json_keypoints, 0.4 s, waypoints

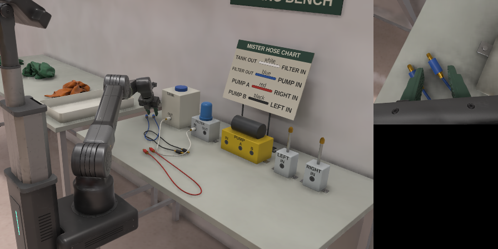R 743 540 34, 43 25 -87, 49 -87 0, 37. Base. Camera -521 -1098 774, 64 68 -36, 74 -67 3
{"arm": {"points": [690.7, 511.0, 138.3, 728.5, 565.4, 34.2, 756.7, 515.5, 34.2]}, "base": [0.0, 0.0, 0.000]}

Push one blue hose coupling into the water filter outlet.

{"arm": {"points": [698.6, 517.2, 120.2, 746.5, 554.5, 16.2, 756.3, 536.7, 16.3]}, "base": [0.0, -0.1, 0.000]}
